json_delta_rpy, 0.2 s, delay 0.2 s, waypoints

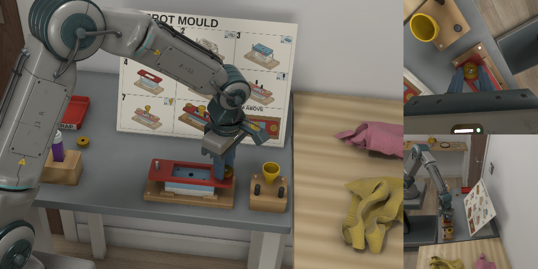R 428 -338 79, 0 -2 -100, -91 41 -1, 27. Base. Camera -459 -434 982, 73 12 -67, 19 -98 3

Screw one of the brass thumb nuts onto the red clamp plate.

{"arm": {"position": {"x": 1.8, "y": -2.1, "z": -1.2}, "rotation": {"roll": -0.2, "pitch": -0.6, "yaw": -53.8}, "grip": 0.00}}
